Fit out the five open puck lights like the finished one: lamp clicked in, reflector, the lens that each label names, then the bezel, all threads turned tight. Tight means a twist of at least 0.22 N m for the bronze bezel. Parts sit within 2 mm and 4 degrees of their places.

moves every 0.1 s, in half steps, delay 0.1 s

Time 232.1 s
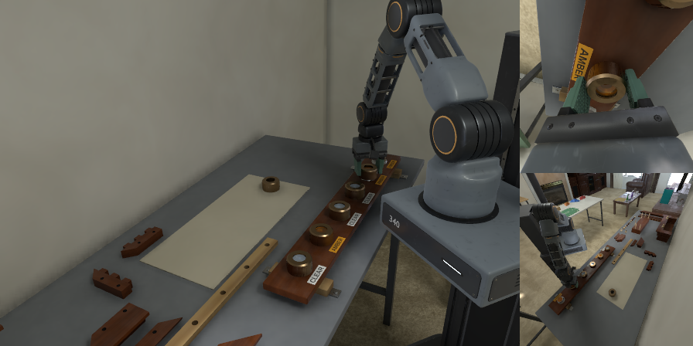C526 R580649549500600500400500504056e590528505

R500504503500620500500
R500504503500620500500
R500504503500620500500
R500504503500618500500
R500504503500618500500
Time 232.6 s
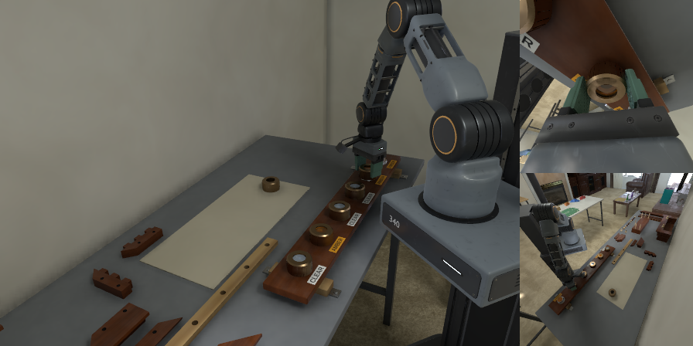C526 R580649549500600500459500591056e590528506

R500504503500620500500
R502504501500620500500
R502504501500620500500
R500504500500620500500
R500504500500612500510
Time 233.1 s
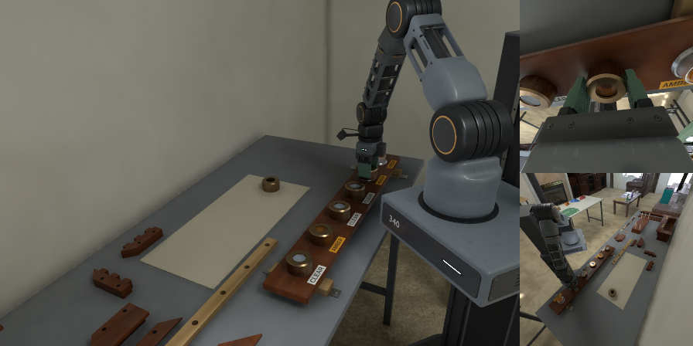C526 R580649549500600500562500578056e590528506

R500504500500574500509
R500504500500532500500
hold
R500504500500502500500
hold
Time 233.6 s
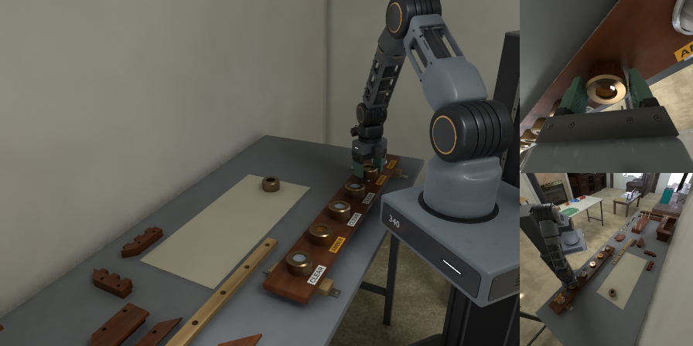C526 R580650549499600500590501543065e590529506

hold
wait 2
R500500500500450500500
R500500500500400500500
R500500500500382500500
R500498500500382500500
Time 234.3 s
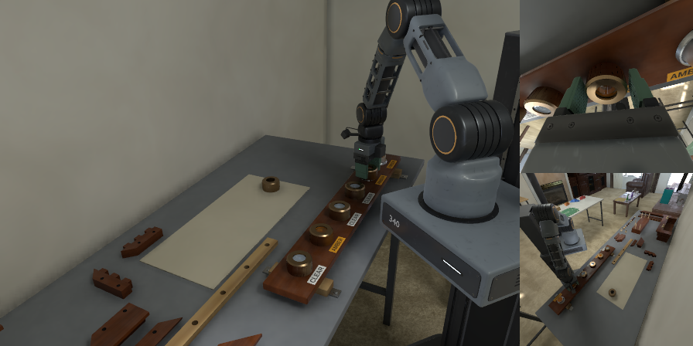C526 R580650549500600500561500579065e590529506

R500498500500380500500
R500500500500380500500
R500500500500380500500
R500500500500380500500
R500500500499380502500
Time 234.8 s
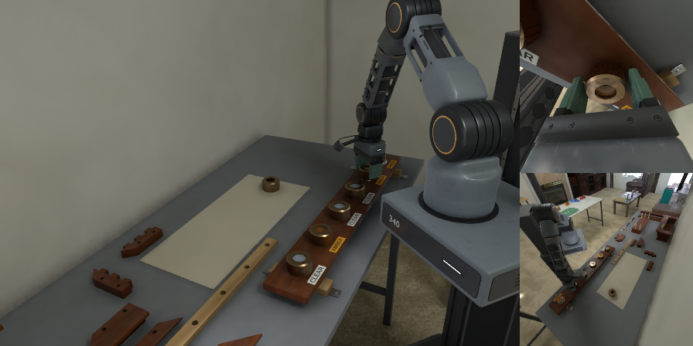C526 R580650549500600500455500589065e590529506

R500500500499380502500
R500500500500380500500
R501500498500380500500
R500500500500380500500
R500500500500382500500
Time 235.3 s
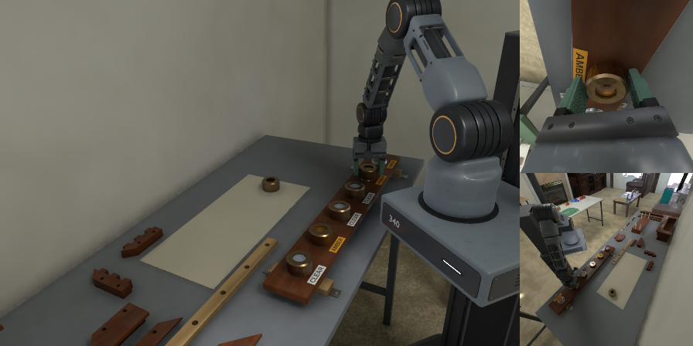C526 R580650549500600499400500499065e590529506

R500500500500380500500
R500500500500380500500
R500500500500380500500
R500500500500380500500
R500500500500380500500
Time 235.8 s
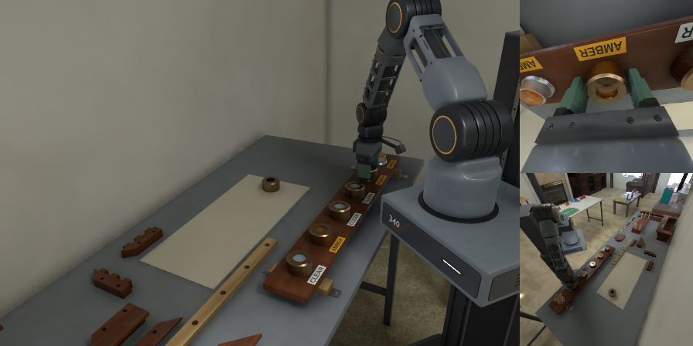C526 R580650549500600500458500409065e590529506

R500500500499382502500
R500500500499380502500
R500500500500388500487
R500500500500426500500
R500500500500476500500
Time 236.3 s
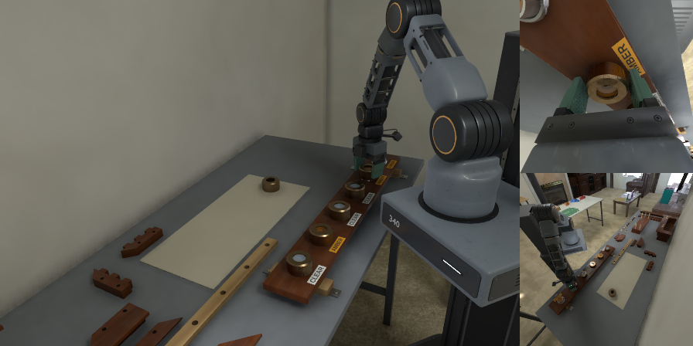C526 R580650549500600499558500418065e590529506

R500500500500542500500
R499500502502594501500
R499500502503616500500
R499500502501620498495
R499500502500620500500
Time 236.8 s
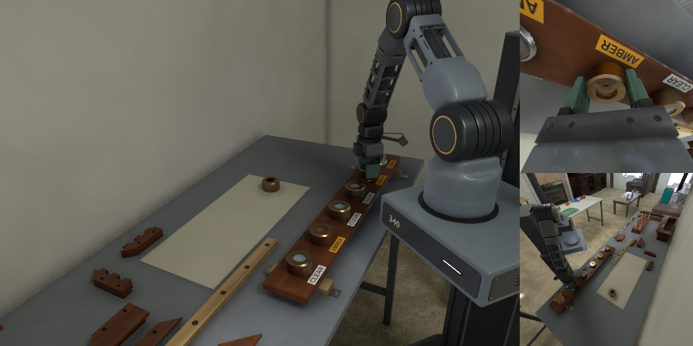C526 R580650549500600499500499400057e590529506

R499500502500620500500
R499500502500620500500
R499500502500620500500
R499500502500620500500
R499500502500620500500
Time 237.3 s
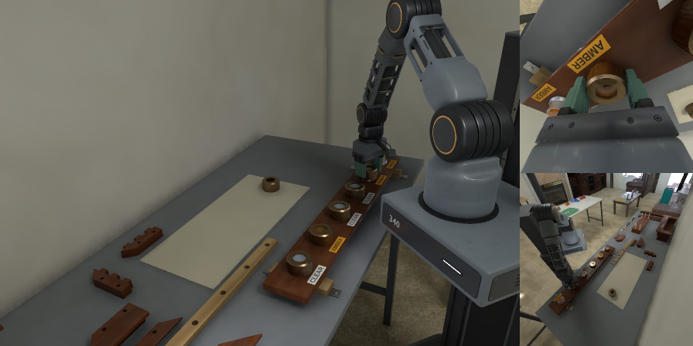C526 R580650549499600500410499456057e590529506

R499500502500620500500
R499500502500620500500
R499500502500620500500
R500500503498620499500
R500500503498620499500
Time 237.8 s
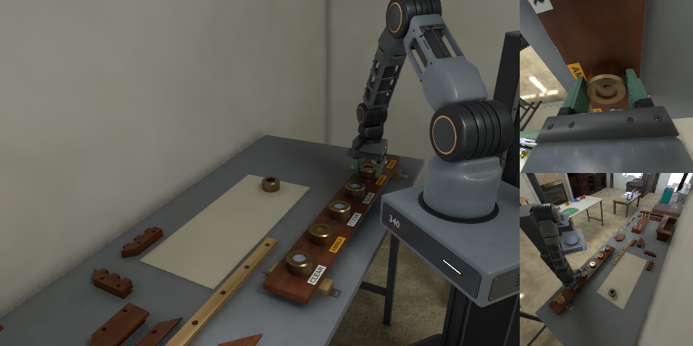C526 R580650549499600500422499562057e590529506

R500500503498620499500
R502500501498620499500
R500500500498620499500
R500500500498620499500
R500500500498620499500
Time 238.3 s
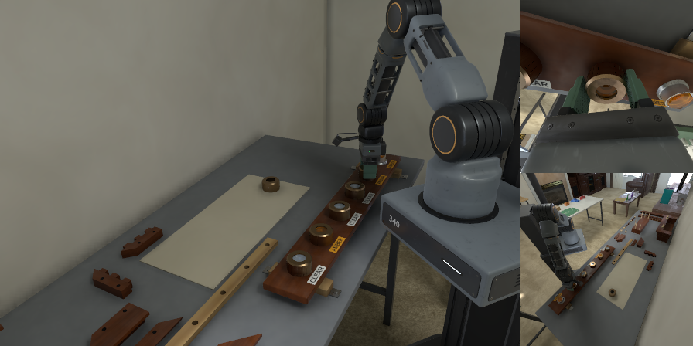C526 R580650549499600500522500598057e590529506

R500500500498620499500
R500500500498612499510
R500500500500572500508
R500500500500530500500
hold
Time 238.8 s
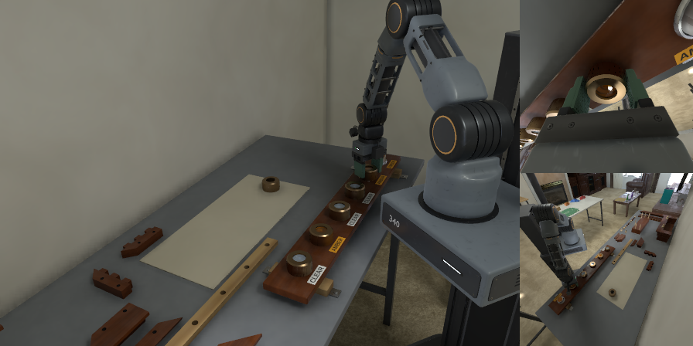C526 R580650549500600500589500545057e590529506

R500500500500502500500
hold
hold
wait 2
R500500500500450500500
R500500500498400499500
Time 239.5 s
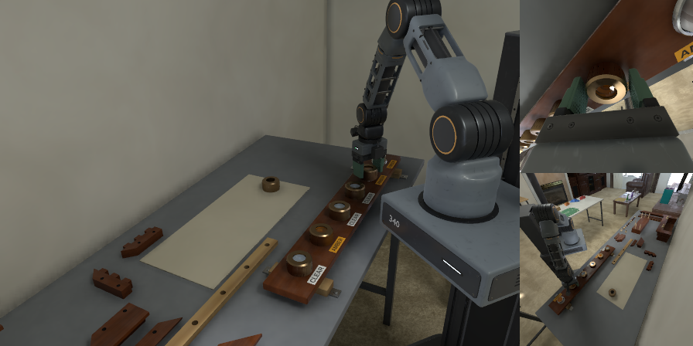C526 R580650549500600500588500547065e590529506

R500500500498382499500
R500500500499380502500
R500500500499380502500
R500500500500380500500
R500500500502380501500
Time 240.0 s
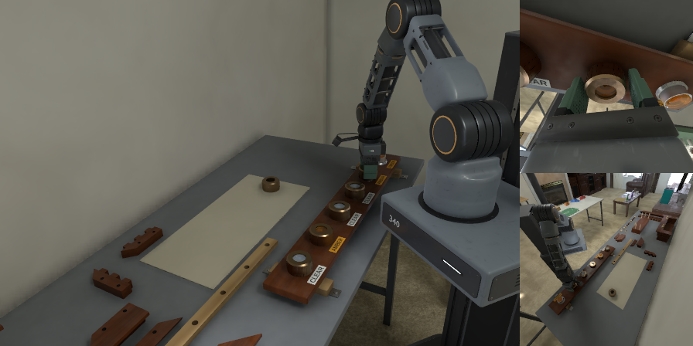C526 R580650549500600499498501600065e590529506

R501500498499380502500
R501500498500380500500
R500500500500380500500
R499500502500380500500
R500500500499380502500
